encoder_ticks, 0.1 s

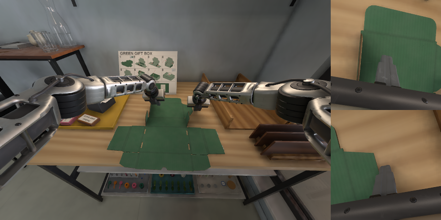R joints 88 22 -112 63 -109 54 -121, 649 -185 15, 46 -11 -88, -12 -99 6, 0. L joints 88 8 -109 49 91 -47 37, 666 41 45, 44 -19 -88, -16 -98 13, 0. Torso joints 386. Base. Head 0 40. Camera 125 0 449, 76 0 -64, 0 -100 0
3044,2301,778,2760,811,2667,667,0,3050,2135,803,2600,3088,1518,2472,0,386,0,0,2048,2048,2505

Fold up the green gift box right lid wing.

3044,2300,778,2759,811,2667,667,0,3047,2139,796,2611,3076,1527,2492,0,386,0,0,2048,2049,2504
